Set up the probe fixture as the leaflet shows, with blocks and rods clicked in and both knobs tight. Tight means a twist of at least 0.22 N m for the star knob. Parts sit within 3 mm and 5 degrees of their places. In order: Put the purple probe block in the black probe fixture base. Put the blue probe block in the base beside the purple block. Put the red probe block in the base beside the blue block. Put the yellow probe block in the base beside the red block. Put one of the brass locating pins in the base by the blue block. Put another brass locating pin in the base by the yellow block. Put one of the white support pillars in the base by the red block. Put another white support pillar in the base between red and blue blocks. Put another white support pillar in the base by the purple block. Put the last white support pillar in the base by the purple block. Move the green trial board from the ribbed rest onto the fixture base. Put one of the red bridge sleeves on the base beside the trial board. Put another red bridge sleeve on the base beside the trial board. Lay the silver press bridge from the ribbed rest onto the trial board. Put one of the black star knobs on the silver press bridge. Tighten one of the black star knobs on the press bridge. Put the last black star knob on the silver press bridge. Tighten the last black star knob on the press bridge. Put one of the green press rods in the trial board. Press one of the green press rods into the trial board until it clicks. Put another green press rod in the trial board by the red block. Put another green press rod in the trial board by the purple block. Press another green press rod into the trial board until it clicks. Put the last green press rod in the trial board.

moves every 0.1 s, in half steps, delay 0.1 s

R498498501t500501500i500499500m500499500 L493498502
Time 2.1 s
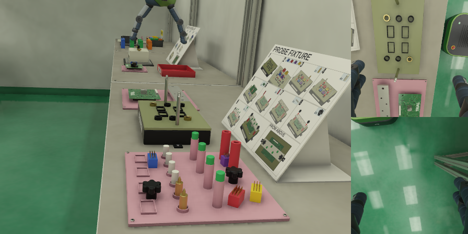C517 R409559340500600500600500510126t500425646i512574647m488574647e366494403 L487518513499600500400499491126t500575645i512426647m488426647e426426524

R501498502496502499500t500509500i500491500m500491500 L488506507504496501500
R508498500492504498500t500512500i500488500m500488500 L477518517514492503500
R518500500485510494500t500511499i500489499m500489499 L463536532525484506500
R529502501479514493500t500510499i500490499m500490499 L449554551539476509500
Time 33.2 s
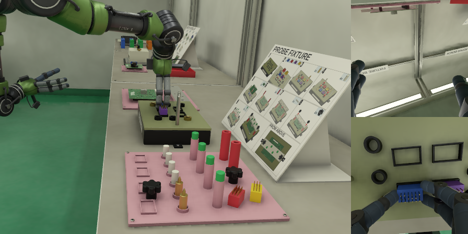C517 R491566512502600499516499401030t500477644i512524646m488524646e426494443 L395563572586469541453487587126t500575645i512426647m488426647e362497533

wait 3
Rt500514495i500489497m500489497
Rt500505499i500496499m500496499
Rt500499500i500501500m500501500
Rt500498500i500502500m500502500
R499498498t500497500i500503500m500503500
hold
hold
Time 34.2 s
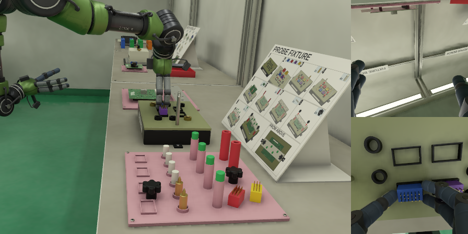C517 R491566512502600499516499401037t500473645i512527646m488527646e426494443 L395563572586469541453487587126t500575645i512426647m488426647e362497533

Ri500502500m500502500
R499496498
R499480498m500502500
R499462496500498500500m500502500
R501450486500494500500t500499500m500501500
R507446473500486500500t500498500
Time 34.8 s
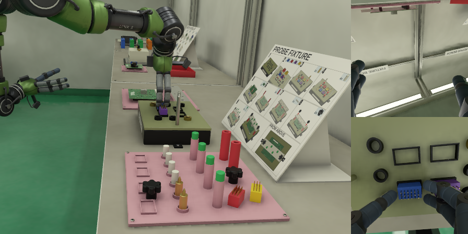C517 R491562512502600499517499401039t500473645i512529646m488528646e425494443 L395563572586469541453487587126t500575645i512426647m488426647e362497533

R515444446500468500500
R524438424500450500500
R531434405500432500500
R534432399500420500500
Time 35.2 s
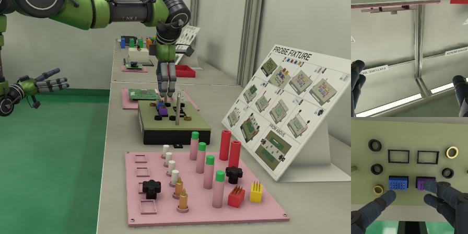C517 R494552503503600500536499407040t500471645i512529646m488529646e427494440 L395563572586469541453487587126t500575645i512426647m488426647e362497533

R532440403501422496500
R527450412503430488500
R522464415507440469500
R521478414510444451500
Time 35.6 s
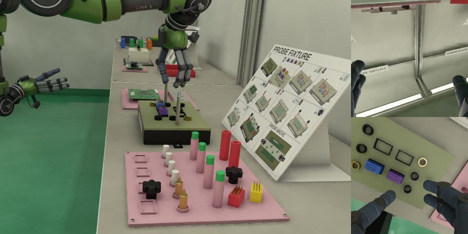C517 R500543487507600504572497431041t500471645i512529646m488529646e430494437 L395563572586469541453486587126t500575645i512426647m488426647e362497533

R518488416504442441500
R517496422496438441500
R516502432484432445500
R517506438475426451500
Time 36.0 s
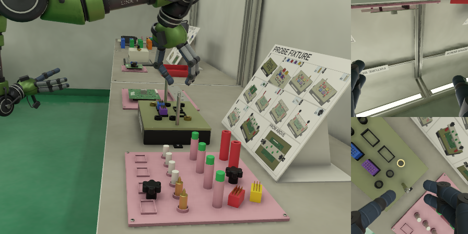C517 R505541472539591514588468464041t500471645i512529646m488529646e418498430 L395563572586469541453486587126t500575645i512426647m488426647e362497533

R515508444469424460500
R516510448463422466500
R514512450459422476500
R516512452457420483500
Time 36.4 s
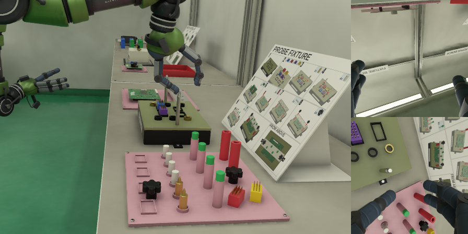C517 R508542464550585518585448507041t500471645i512529646m488529646e414498429 L395563572586469541453486587126t500575645i512426647m488426647e362497533

R516512452454420493500
R516512452452422501500
R518510451453422509500
R521512447453424517500
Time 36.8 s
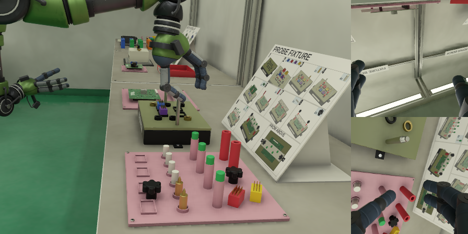C517 R511545456545587518567453557041t500471645i512529646m488529646e417498430 L395563572586469541453486587126t500575645i512426647m488426647e362497533

R522512442454426530500
R525514438458430539500
R529514431464436549500
R530518427471438553500
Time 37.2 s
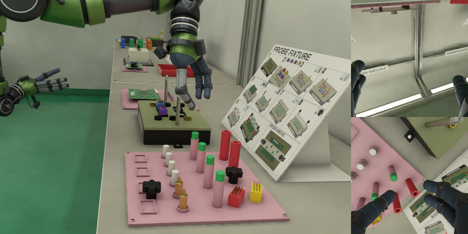C517 R515548444518598508537486592041t500471645i512529646m488529646e428495432 L395563572586469541453487587126t500575645i512426647m488426647e362497533

R529518423478432540500
R527518420487422521500
R523518419494412507500
R522520417498408500500
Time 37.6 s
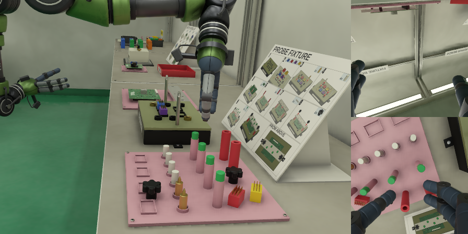C517 R520551432499600501502499600041t500471645i512529646m488529646e435493431 L395563572586470541453486587126t500575645i512426647m488426647e362497533

R523522411499408496500
R528524408499408496500
R532528401499408496500
R535532397501410496500
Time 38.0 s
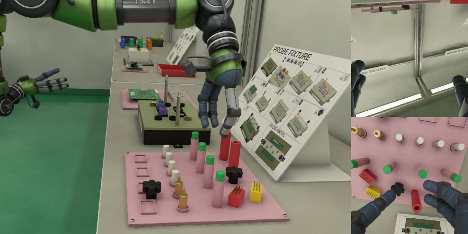C517 R525555415498600500444499583041t500471645i512529646m488529646e430495426 L395563572586469541453486587126t500575645i512426647m488426647e362497533

R534546401501420494500
R530558410501434494500
R523558431499454494500
R513548454501472496500
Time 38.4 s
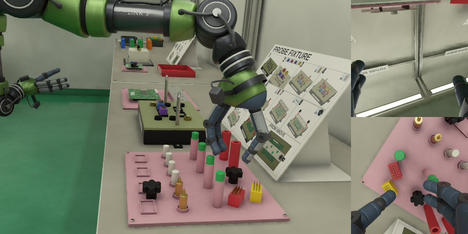C517 R530563401498600500417498555041t500471645i512529646m488529646e432494420 L395563572586469541453486587126t500575645i512426647m488426647e362497533

R508528477501486496500
R502512490
hold
hold
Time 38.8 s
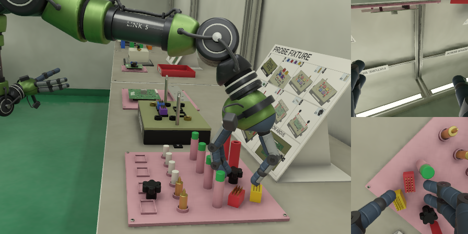C517 R532568396500600500412500548041t500471645i512529646m488529646e434493419 L395563572586469541453486587126t500575645i512426647m488426647e362497533

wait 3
R498500501
R497498503
hold
R498498501
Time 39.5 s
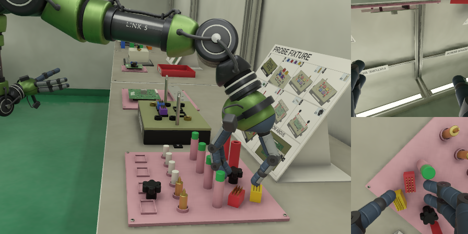C517 R532568397500600500412500548041t500471645i512529646m488529646e433493419 L395563572586469541453486587126t500575645i512426647m488426647e362497533

hold
hold
R498510500500498500500t500504500i500495500m500496500
R496520499498496500500
R496532499i500495500
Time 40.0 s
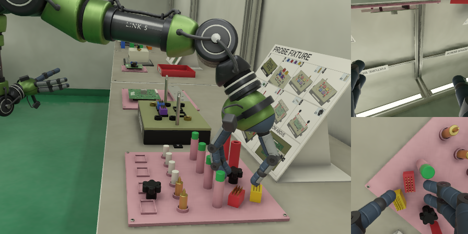C517 R532569397500600500412500547037t500473645i512527646m488527646e434493419 L395563572586469541453486587126t500575645i512426647m488426647e362497533

R498534500t500499500i500499500m500501500
R498532500t500504499i500496499m500497499
R498524500t500502500i500499500m500498500
R498516500t500504500i500496500m500497500
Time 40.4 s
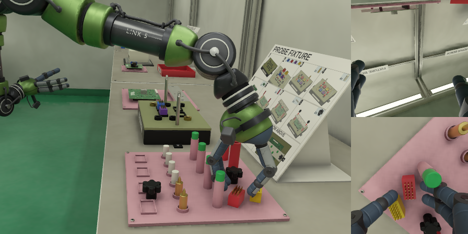C517 R532575397500600500411500546031t500476644i512523646m488525646e435493419 L395563572586469541453486587126t500575645i512426647m488426647e362497533

Rt500510497i500491498m500492498
Rt500501500i500499500m500499500
Rt500497502i500503501m500501501
hold
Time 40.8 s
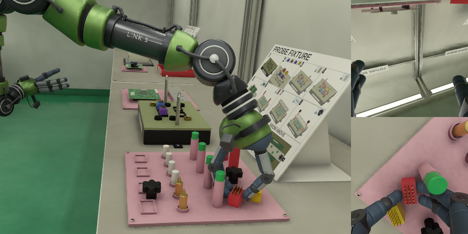C517 R532577397500600500411500546021t500481644i512518646m488520645e436493419 L395563572586469541453486587126t500575645i512426647m488426647e362497533

Rt500497501
Rt500508500i500491500m500493500
Rt500503499i500498499m500499500
Rt500508497i500494498m500495498
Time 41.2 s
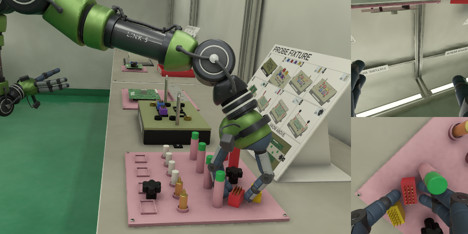C517 R532577397500600500411500546020t500481645i512517647m488519646e435493419 L395563572586469541453486587126t500575645i512426647m488426647e362497533

Rt500505500i500495500m500496500
Rt500500501i500497501
Rt500502499i500498499m500498499
Rt500510495i500493496m500493497
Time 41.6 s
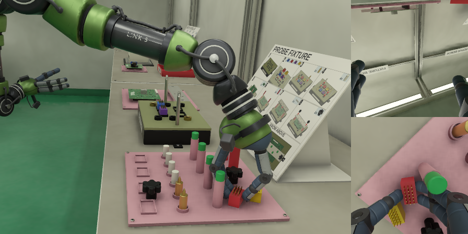C517 R532577397500600500411500546017t500482645i512516646m488517646e435493419 L395563572586469541453486587126t500575645i512426647m488426647e362497533

Rt500518491i500488494m500489495
R498488501t500516493
R497472503i500487496m500487496
R494448517500498500500i500487495
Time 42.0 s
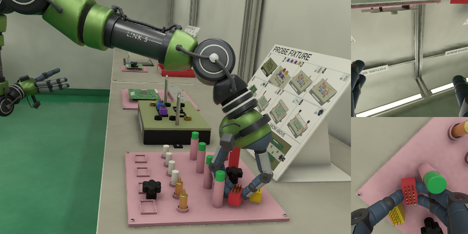C517 R532575397500600500411500546014t500485643i512516646m488517646e435493419 L395563572586469541453486587126t500575645i512426647m488426647e362497533

R489428536500496500500
R485416562500494500500m500487495
R479414586500492500500
R475424605500488500500
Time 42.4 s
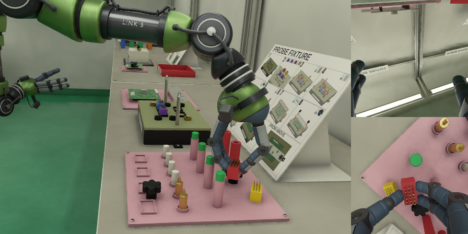C517 R530562406501600499410501543014t500485643i512516646m488517646e428495422 L395563572586469541453486587126t500575645i512426647m488426647e362497533

R471440621502484500500
R467454628501480502500
R466464632501478502500
R468468634502478500500
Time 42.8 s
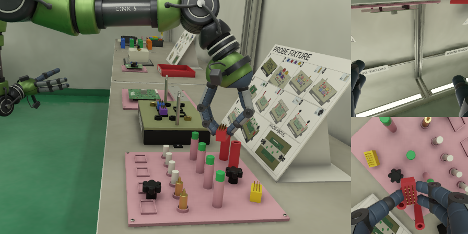C517 R525553427500600499406501534014t500485643i512516646m488517646e422497426 L395563572586469541453486587126t500575645i512426647m488426647e362497533

R468470634502476500500
R468470634502476500500
R468470634500474500500
R468472634500474500500
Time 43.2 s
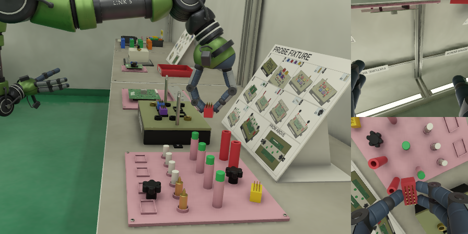C517 R519548450501600499402501520014t500485643i512516646m488517646e419497430 L395563572586469541453486587126t500575645i512426647m488426647e362497533

R468470634502474500500
R468472634502474500500
R468478634502476500500
R468496632502476500500
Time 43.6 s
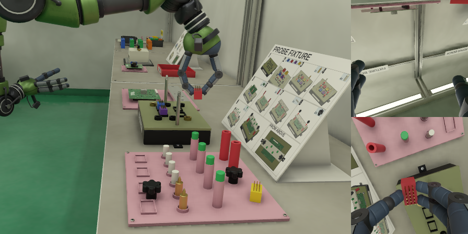C517 R513544476501600500400501503014t500485643i512516646m488517646e420497434 L395563572586469541453487587126t500575645i512426647m488426647e362497533

R469520628501478502500
R470542624501480502500
R471556623502482500500
R470562616502484500500
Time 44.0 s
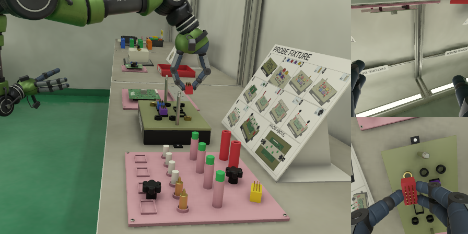C517 R509550495500600499400500493014t500485643i512516646m488517646e423495441 L395563572586469541453487587126t500575645i512426647m488426647e362497533

R471562610502486499500
R475552597502488499500
R480540575
R486526548502494500500
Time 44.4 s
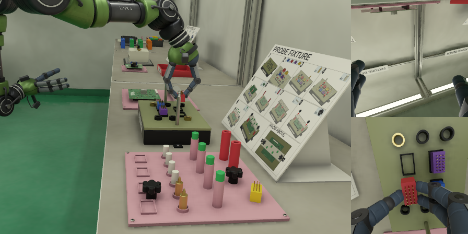C517 R505560513500600500401500485014t500485643i512516646m488517646e426492449 L395563572586469541453487587126t500575645i512426647m488426647e362497533

R492512523
hold
hold
L499498498
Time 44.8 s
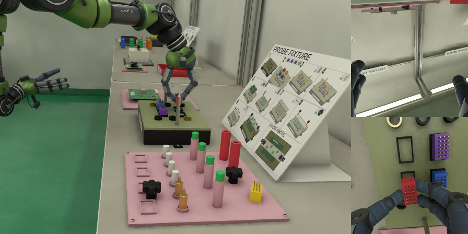C517 R504561515500600500401500484014t500485643i512516646m488517646e427492451 L395563572586469541453487587126t500575645i512426647m488426647e362497533

hold
hold
hold
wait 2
R501498496t500514495i500486494
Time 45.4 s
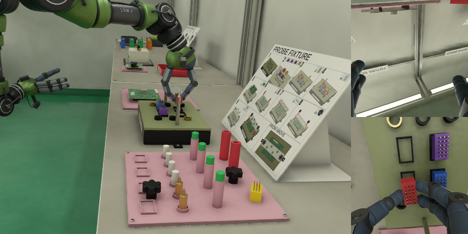C517 R504561515500600500401500484014t500485643i512516646m488517646e427492451 L395563572586469541453487587126t500575645i512426647m488426647e361497533

hold
hold
hold
hold
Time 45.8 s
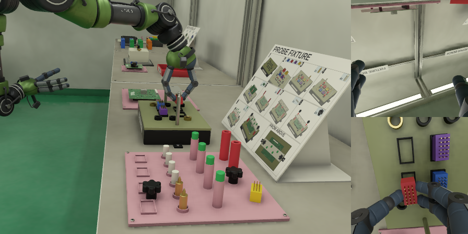C517 R504561515500600500401500484014t500484644i512515645m488517646e427492451 L395563572586469541453487587126t500575645i512426647m488426647e361497533

R498502500500502500500
R499506498500504502500
R499510498499506504500
R499510498499506504500
R499510498499506504500
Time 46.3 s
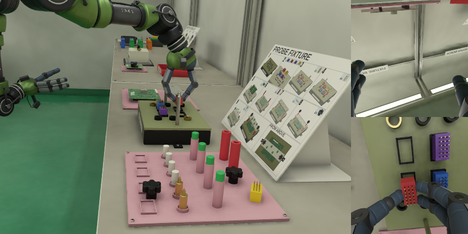C517 R504562515498600500401498486014t500484644i512515645m488517646e428491452 L395563572586469541453487587126t500575645i512426647m488426647e361497533

R500510498499506504500
R500512498
R500510500
R498512500
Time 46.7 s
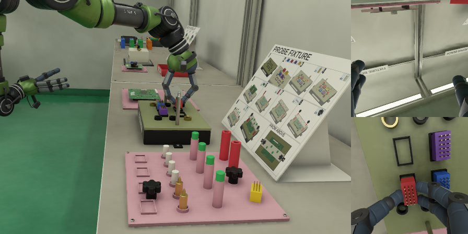C517 R505564515496600500401496489014t500484644i512515645m488517646e430490453 L395563572586469541453487587126t500575645i512426647m488426647e361497533

R499512498
R497512497
R499512498
R499512498
